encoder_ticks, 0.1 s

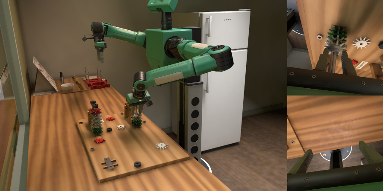R joints 107 32 -90 111 -73 94 -101, 493 -86 310, 0 0 -100, 0 -100 0, 110. L joints 52 91 -69 118 -71 63 -68, 411 409 101, 1 -45 -89, 100 5 -2, 31. Torso joints 686. Base. Camera 768 1620 580, -30 -91 -30, -94 33 -4
3269,2416,1028,3312,1219,3113,903,110,2644,3089,1263,3392,1241,2770,1270,31,686,0,0,2048

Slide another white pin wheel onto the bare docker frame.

3269,2415,1028,3312,1219,3113,903,110,2645,3095,1265,3387,1248,2775,1259,31,686,0,0,2048
